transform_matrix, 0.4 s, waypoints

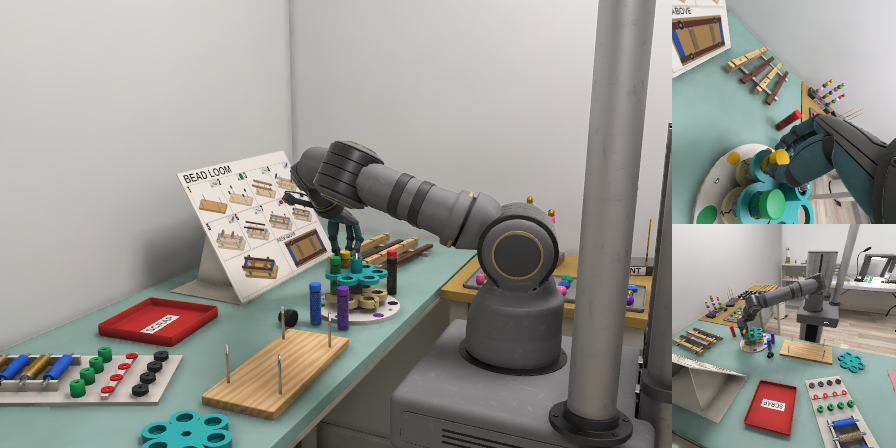R 483 -331 112, 1 0 -100, -32 -95 0, 17, tips 13 25 104, 18 55 105, 3 56 105. Base. Camera -102 894 501, 43 -87 -23, -90 -44 -1
matrix: 0.946 -0.324 0.006 0.483 -0.324 -0.946 0.001 -0.331 0.006 -0.003 -1.000 0.112; gripper: 0.017; thumb: 0.013 0.025 0.104; index: 0.018 0.055 0.105; middle: 0.003 0.056 0.105
base: 0.000 0.000 0.000

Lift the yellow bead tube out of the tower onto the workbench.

matrix: 0.946 -0.323 0.006 0.483 -0.323 -0.946 0.001 -0.332 0.006 -0.003 -1.000 0.144; gripper: 0.002; thumb: 0.013 0.033 0.102; index: 0.018 0.048 0.103; middle: 0.004 0.053 0.104
